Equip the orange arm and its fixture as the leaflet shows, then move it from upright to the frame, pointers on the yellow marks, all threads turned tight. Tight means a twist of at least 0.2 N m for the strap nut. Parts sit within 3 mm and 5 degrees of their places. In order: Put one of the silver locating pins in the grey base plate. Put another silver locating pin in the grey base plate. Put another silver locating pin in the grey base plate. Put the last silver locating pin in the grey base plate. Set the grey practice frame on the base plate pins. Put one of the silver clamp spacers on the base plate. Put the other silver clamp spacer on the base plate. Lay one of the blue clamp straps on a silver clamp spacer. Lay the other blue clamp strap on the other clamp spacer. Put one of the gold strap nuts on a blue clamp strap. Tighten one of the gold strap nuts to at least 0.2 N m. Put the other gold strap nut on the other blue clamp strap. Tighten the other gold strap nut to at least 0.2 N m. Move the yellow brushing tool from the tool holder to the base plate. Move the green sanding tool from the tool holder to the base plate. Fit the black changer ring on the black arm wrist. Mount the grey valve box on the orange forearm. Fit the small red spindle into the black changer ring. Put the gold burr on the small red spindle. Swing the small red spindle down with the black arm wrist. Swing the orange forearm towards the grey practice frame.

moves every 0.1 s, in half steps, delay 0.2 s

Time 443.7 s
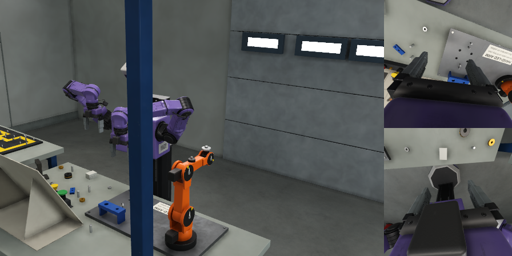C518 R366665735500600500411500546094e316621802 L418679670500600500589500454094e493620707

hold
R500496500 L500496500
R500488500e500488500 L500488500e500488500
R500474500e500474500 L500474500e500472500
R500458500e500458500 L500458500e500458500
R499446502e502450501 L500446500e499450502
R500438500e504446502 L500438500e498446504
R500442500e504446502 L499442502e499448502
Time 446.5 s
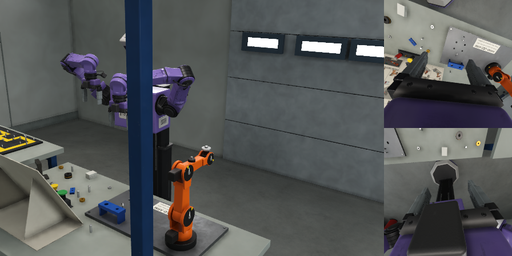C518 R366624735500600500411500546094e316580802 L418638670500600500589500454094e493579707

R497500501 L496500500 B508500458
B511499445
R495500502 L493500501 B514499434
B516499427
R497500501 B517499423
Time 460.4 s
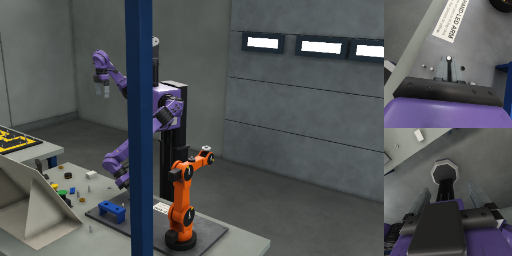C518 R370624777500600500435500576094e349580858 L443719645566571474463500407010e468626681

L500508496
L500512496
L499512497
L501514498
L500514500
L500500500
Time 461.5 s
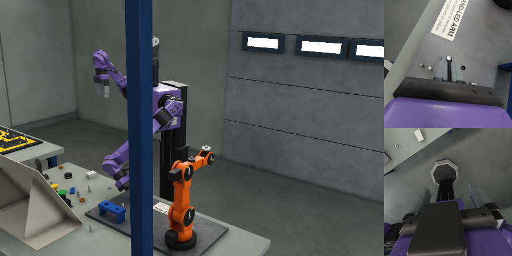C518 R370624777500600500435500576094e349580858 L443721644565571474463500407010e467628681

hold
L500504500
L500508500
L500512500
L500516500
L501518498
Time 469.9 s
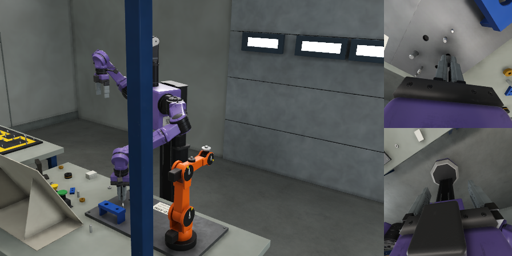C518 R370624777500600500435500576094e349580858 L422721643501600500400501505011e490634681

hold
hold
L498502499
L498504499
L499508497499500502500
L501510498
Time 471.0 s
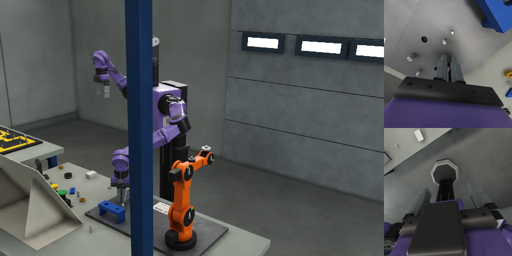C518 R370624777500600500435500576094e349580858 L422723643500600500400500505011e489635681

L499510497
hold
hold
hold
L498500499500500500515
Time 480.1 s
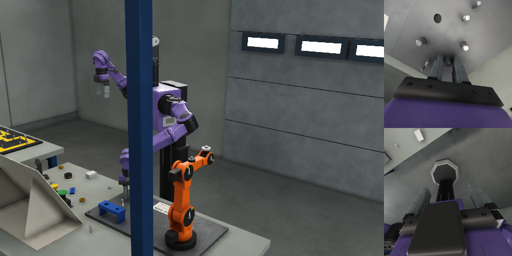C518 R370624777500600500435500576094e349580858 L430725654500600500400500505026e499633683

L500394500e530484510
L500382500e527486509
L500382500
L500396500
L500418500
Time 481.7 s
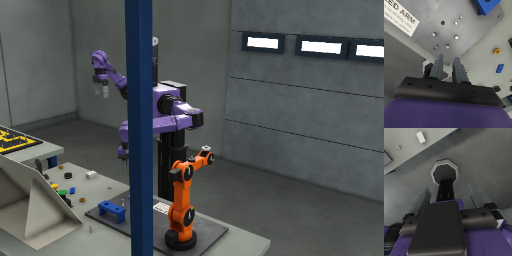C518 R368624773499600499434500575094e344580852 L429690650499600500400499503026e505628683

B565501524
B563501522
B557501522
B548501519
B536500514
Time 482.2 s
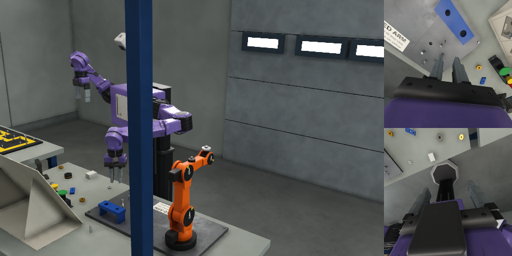C518 R345624742500600500428500569094e315580818 L417692625500600500400500495026e490628664

B521500508
hold
hold
hold
hold
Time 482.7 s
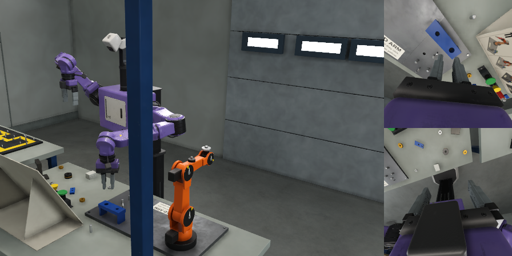C518 R338625730500600500426500567094e307580808 L414692616500600500400500492026e486628658

hold
hold
hold
hold
hold
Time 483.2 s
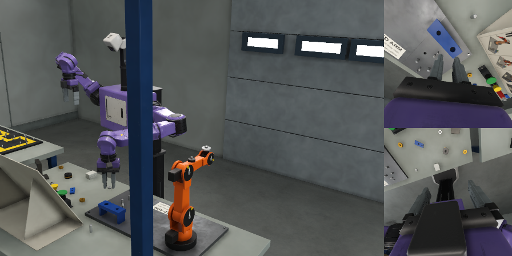C518 R338624730500600500425500567094e307580808 L414692616500600500400500491026e487628658

hold
hold
L489506478500502500500
L477514456500504500504
L461528428501506498500
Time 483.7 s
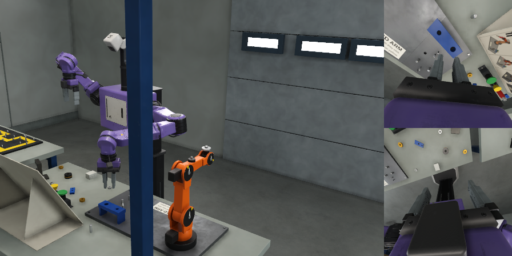C518 R339624730500600500425500567094e307580808 L414691616500600500400500491026e487628658

L450540410501510498500
L445554402500512500500
L447566403497512501500
Re500500500 L456580417497510501500e394542478
L465588434497510501500
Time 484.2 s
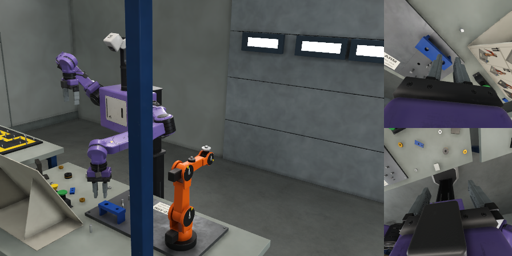C518 R338624730500600500425500567094e307580808 L405699599500600502400500498030e465628650

L478586459497508501500
L488572478497508501500
L497544492
hold
L500502500497500501500
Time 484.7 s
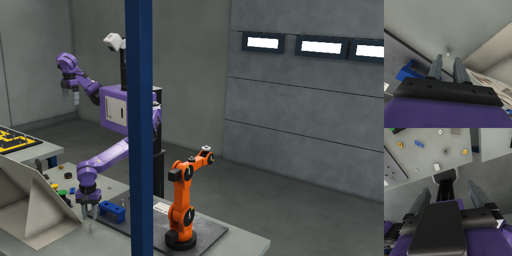C518 R338624730500600500425500567094e307580808 L399717587500600502400500505030e449638649

L502500501
hold
hold
hold
L500518500
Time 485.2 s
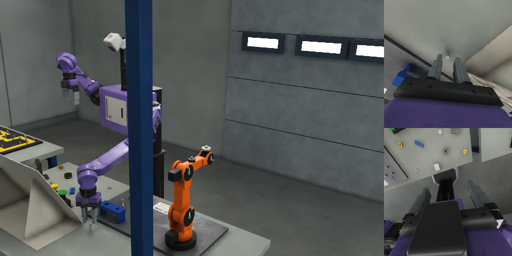C518 R339624730500600500425500567094e307580808 L399718587500600500400500505030e450638649

L500536500
L501546503
L502540501
L502526501
L500512500
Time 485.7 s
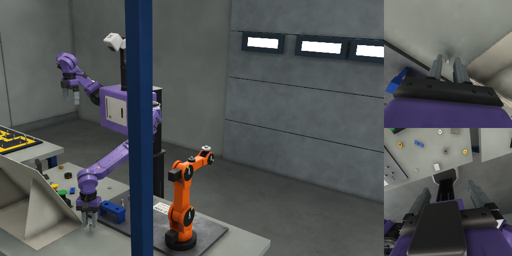C518 R339624730500600500425500567094e307580808 L399724587500600500400500505030e448640649

hold
hold
L500500500498500499471
hold
hold
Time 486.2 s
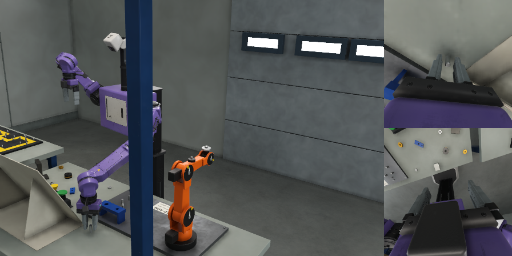C518 R339624730500600500425500567094e307580808 L399727587500600500400500505030e447642649

hold
L500494500
L503470499
L509442499
L528410501e557460498
L551398508
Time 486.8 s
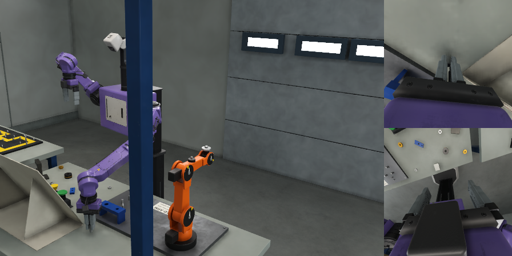C518 R338624730500600500425500567094e307580808 L399724587500600499400500505011e450639649

L573404528
L586426553
L591454578
L590476597
L581496609
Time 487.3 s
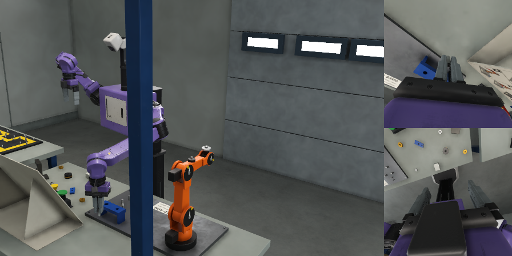C518 R339624730500600500425500567094e307580808 L410706591500600498400500505011e468631650

L574510615
L566524618
L560536618
L550554609
L542568597
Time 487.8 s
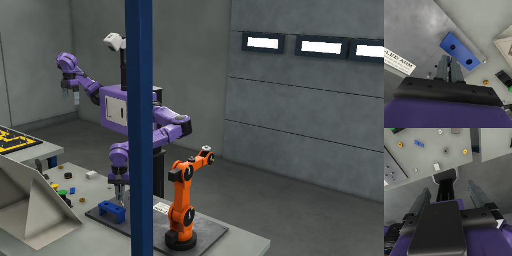C518 R339624730500600500425500567094e307580808 L430705617500600499400500505011e498632667

L528574568
L515568538
L505546513
hold
L500504500
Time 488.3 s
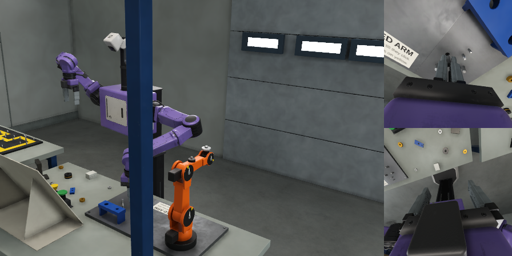C518 R339624730500600500425500567094e307580808 L437718633500600499400500505011e505635673

hold
hold
hold
hold
L498502499
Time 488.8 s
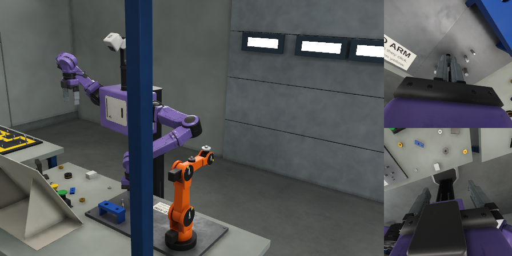C518 R339624730500600500425500567094e307580808 L437721634500600500400500505011e504635673

L498504499
L498508499
L500510500
L500512500
L500512500
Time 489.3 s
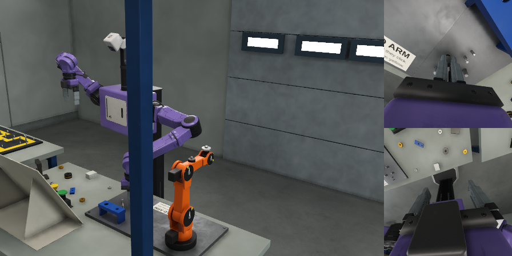C518 R339624730500600500425500567094e307580808 L437722633500600500400500505011e504635672

L500514500
L500514500
L500512500
L500508500
hold
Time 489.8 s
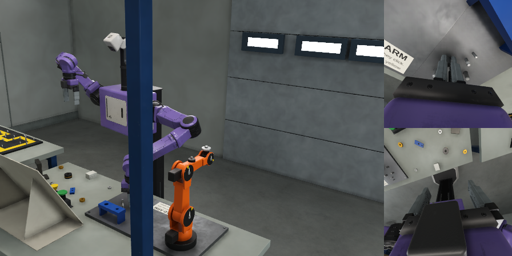C518 R339624730500600500425500567094e307580808 L437725633500600500400500505011e503635671

hold
L500502500500500500515
hold
hold
hold
R496500498500498500500 L499492502
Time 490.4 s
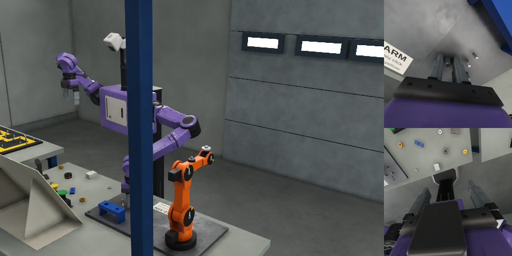C518 R339624730500600500425500567094e307580808 L437726633500600500400500505026e503635671

R480504492500490500500 L499466502
R459514483500480500500 L502438501
R437542474500466500500 L513410501500496500500
R424572469500456500500e451560478 L525396502502492501500e537498546
R421594466500450500500e445572475 L545394506502488501500e544498557
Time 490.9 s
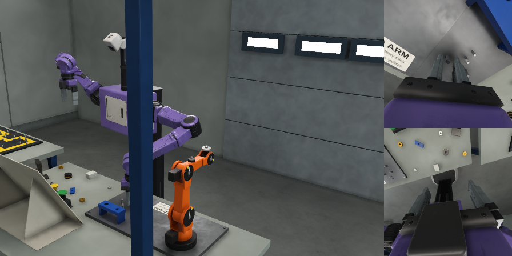C518 R336625729500600500422500563094e306581807 L437721634500600499400500505026e504635673

R423602466500448500460e447578476 L564402507501484498500
R425604467499448502460e454576479 L581412509501482498500
R429606469499448502461e460576481 L589422509501482498500
R430608469499448502500e466574482 L598430510503482499500
R432610470497448501500e470576483 L599436511503482499500
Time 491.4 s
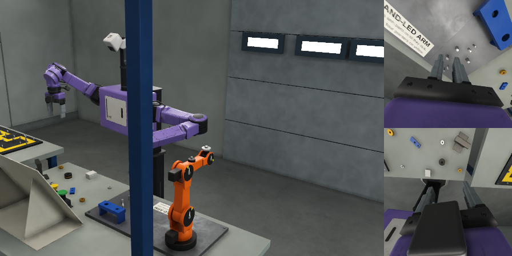C518 R317647721500600501403500526046e293599801 L449697635500600499400500495026e516635690

R433612473497450501500e474578485 L601442511503482499500
R437614474497450501500 L598450510501482498500
R443616475500448500500 L582462510501486498500
R449618477500448500500 L562474506503490499500
R454620479499448502500e491572479 L535486504502494501500
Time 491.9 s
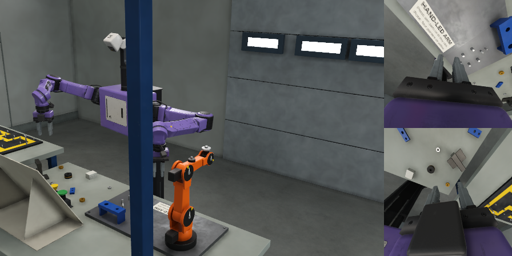C518 R302672714500600500401500487046e288616796 L471683637500600500402499481026e521636706

R464616483497450501500e493572484
R477600488497458501500
R487576495497468501500
R494544498497482501500
L502500501
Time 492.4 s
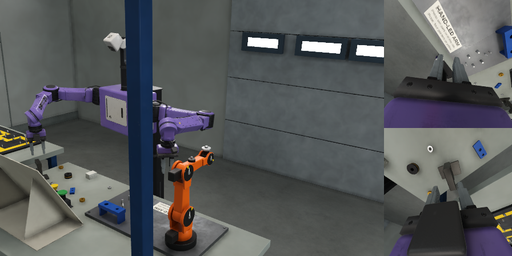C518 R294697710500600501413501451046e287629792 L477681638499600500403499477026e522636709

hold
hold
hold
hold
hold
R499510502500498500500
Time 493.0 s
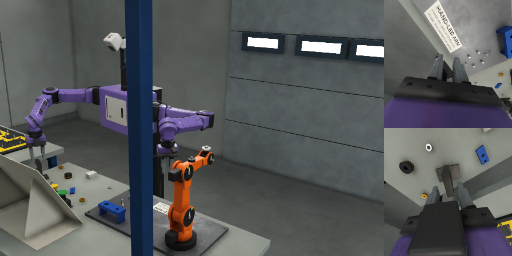C518 R293701710500600500415500447046e287630793 L477681638499600500403499477026e522636709

R497524501500496500500
R497540503
R497544501
R500534500
R500520500
hold
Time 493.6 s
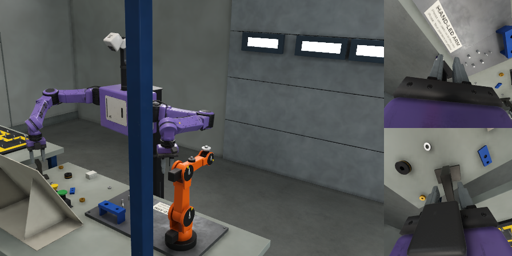C518 R293707711500600500416500445046e287633792 L477681638499600500403499477026e522636709

hold
hold
R500500500500500500460
R500500500500500500460
R500500500500500500465
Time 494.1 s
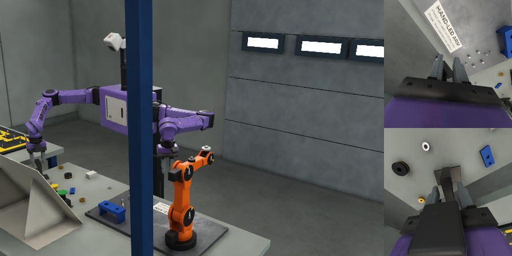C518 R293709711500600500416500445035e287633792 L477681638499600500403499477026e522636709

Re500506500
R500486500
R501460498
R501424498
R503390497e499454513
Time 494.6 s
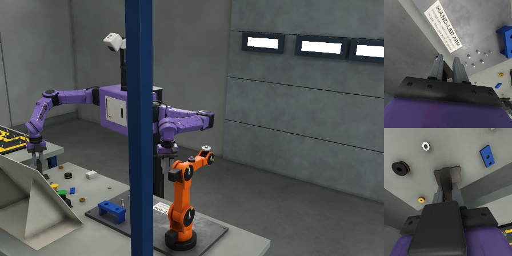C518 R293707711500600500416500445022e287633792 L477681638499600500403500477026e522636709

R504370500499502502500e501452509
R504366500
R503380499498502499500
R501404498498502499500
R501434498
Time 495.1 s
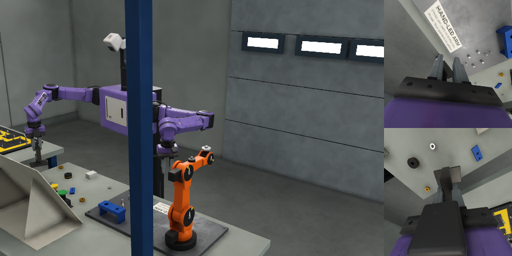C518 R294682711500600501416500446022e287622794 L477681638499600500403500477026e522636709

R500464500
hold
hold
hold
B500500503
B499500510
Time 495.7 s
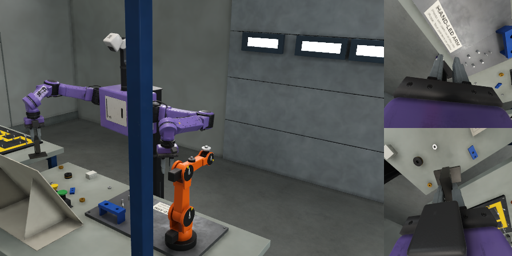C518 R293674710500600500415500447022e288618794 L477681638499600500403500477026e522636709

B498500521
R504494500 L504500502 B497500533
R505494498 B496500544
B496500555
L504500502 B495500563
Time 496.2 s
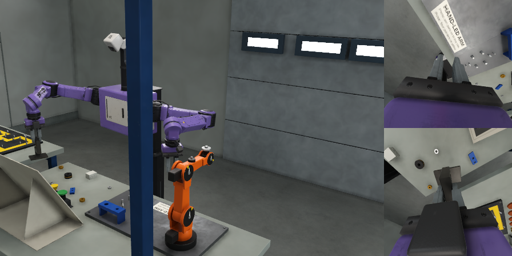C518 R297674705500600500418500442022e287618788 L484681642500600500404500472026e525636715

L504500502 B494500570
B493500576
R504494502 B493499581
L503500503500498500500 B493499584
B493499584
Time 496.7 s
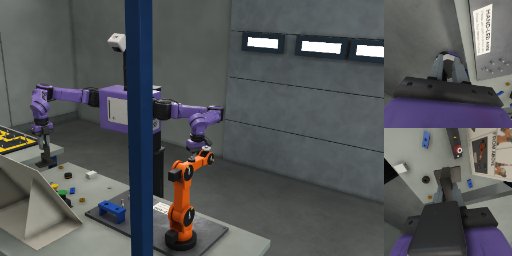C518 R321674679500600500436500424022e291618754 L518681666499600500414500449026e540636751

B494499583
B494499581
B494499577
B494499572
B494499565
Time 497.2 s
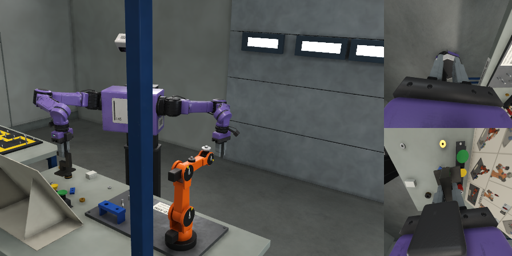C518 R356674658500600500461500408022e305618721 L548681704499600500433500426026e544636791

B495499556
R497496501 L498498499 B496500546
B498500536
R496496500 B498500525
L499500497 B499500513
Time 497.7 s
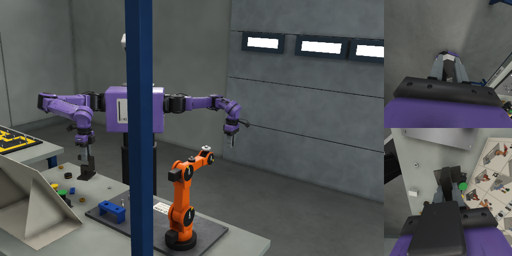C518 R382674651500600500480500402022e318618703 L561681734499600500450499414026e540636816

R497496503 L499500497500502500500
hold
hold
hold
hold
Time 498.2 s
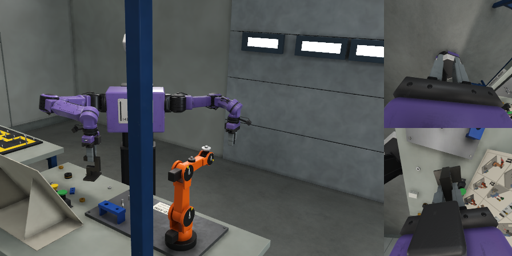C518 R386674650500600500483500401022e319618702 L562681739499600500452500412026e539636819

R506494502
R527494498500504500500
R555494492500510500500
R590496487500518500500
R616498485498522499500e594488456
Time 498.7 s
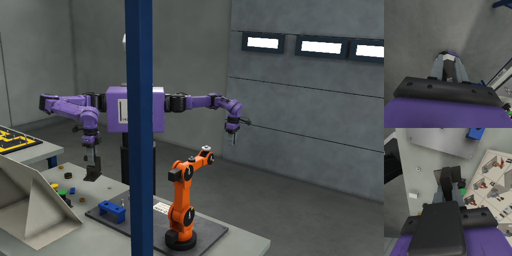C518 R387674650500600500483500401022e320618701 L562681739499600500452500412026e539636819

R630504484498526499500e610498454
R632514483498526499500
R628528483500528500500
R621542485500528500500
R605564487498528499500e604532484
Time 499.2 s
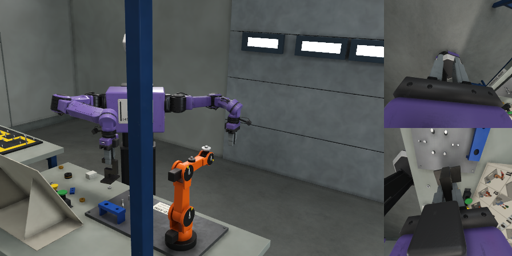C518 R414676646500600500465500406022e346616691 L563681739499600500452500412026e539636819

R582580490498526499500e584546489
R550586494498522499500e555552492
R522572498500516500500
R504544500500510500500
hold
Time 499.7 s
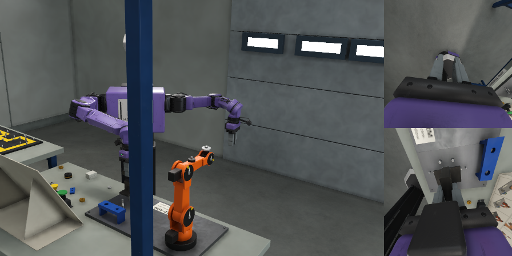C518 R433691644500600500448500414022e363623688 L563681739499600500452500412026e539636819

R499500502
hold
hold
hold
hold
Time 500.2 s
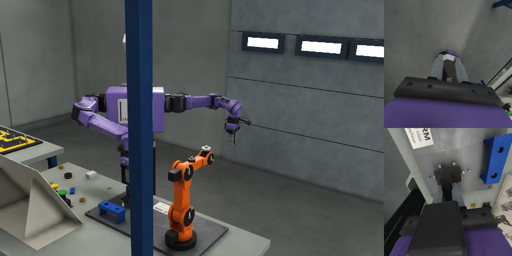C518 R434697643500600500445500417022e364626688 L563681739499600500452500412026e539636819

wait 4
R499494502
hold
hold
R499496502
R497500501
R496504500
R496508500
R497508501
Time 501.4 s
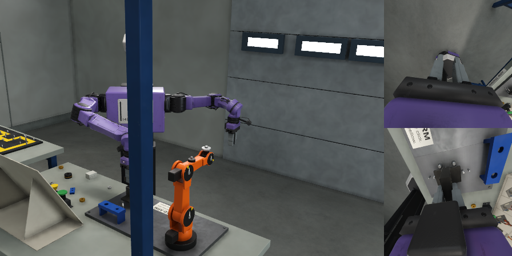C518 R434697643500600500444500417022e364626688 L563681739499600500452500412026e539636819

R499508502
R501508503
R499508502
R499510502
R499508502
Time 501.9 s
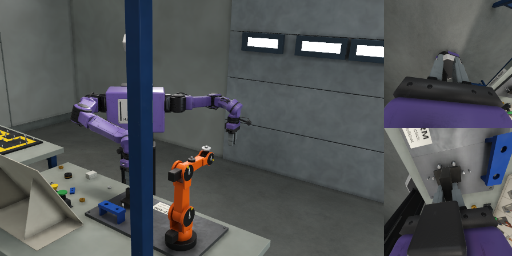C518 R434700644500600500445500417022e364628688 L563681739499600500452500412026e539636819

R499510502
R499508502
R499510502
R500508500
R500506500
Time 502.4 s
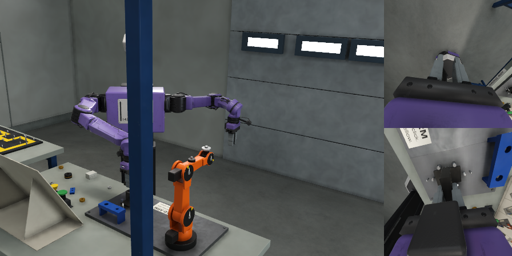C518 R434704644500600500444500417022e365629688 L563681739499600500452500412026e539636819

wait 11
R500496500
hold
hold
hold
hold
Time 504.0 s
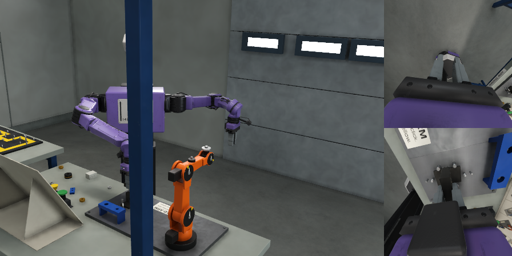C518 R434705643500600500444500417022e365630688 L563681739499600500452500412026e539636819

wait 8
R500500500500500500514
hold
hold
hold
R500484500
R499454502e491478501
